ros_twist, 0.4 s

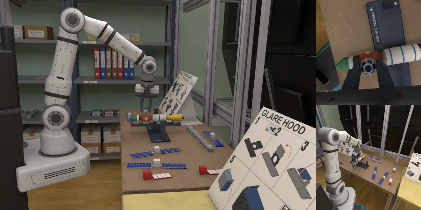R 459 -98 123, 8 21 -97, 81 -59 -6, 27. Base. Camera -297 -1170 429, 60 77 -21, 79 -61 2

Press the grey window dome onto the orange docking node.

twist: {linear: {x: 0.005, y: 0.006, z: -0.010}, angular: {x: 0.00, y: 0.00, z: 0.00}}
gripper: {position: 0.000}
cmd_vel: {linear: {x: 0.000, y: 0.000}, angular: {z: 0.000}}
